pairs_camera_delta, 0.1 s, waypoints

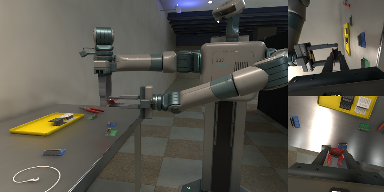R -156 23 825, 1 99 17, 12 -17 98, 63. L -130 21 822, -99 -2 12, 0 99 17, 20. Camera 274, 0 -99 -17

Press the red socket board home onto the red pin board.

R: position x=+0 y=+2 z=+1 rotation rx=+0.1 ry=+0.4 rz=+0.1 | L: position x=+0 y=+0 z=+0 rotation rx=+0.0 ry=+0.0 rz=-0.4 grip=-20
